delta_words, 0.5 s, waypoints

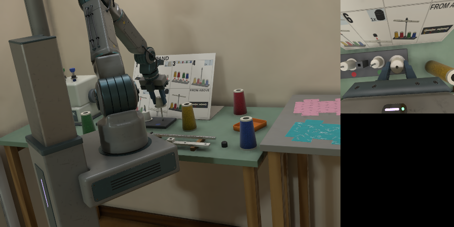R -111 488 1722, 13 96 25, 89 -1 -45, 36. Base. Camera 595, -4 30 95, 99 13 0

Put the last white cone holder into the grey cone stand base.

R down 48 close 10 B500500500
